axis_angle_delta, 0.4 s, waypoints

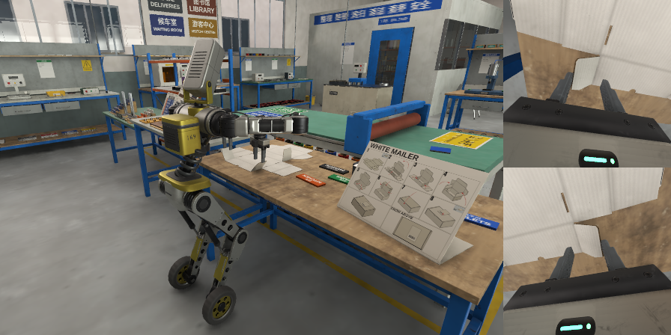R 315 -136 75, 1 4 -100, -8 -100 -4, 52. L 339 164 76, 0 -4 -100, -7 -100 4, 52. Base. Camera -740 -1174 576, 65 68 -35, 72 -70 -1

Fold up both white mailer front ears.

right position: 0.5 5.9 0.1; rotation: 0.99 -0.08 0.06 5.5; gripper: 4.5
left position: -0.5 -5.9 0.1; rotation: -0.99 0.09 -0.10 5.6; gripper: 4.6
base: 0.0 0.0 0.0
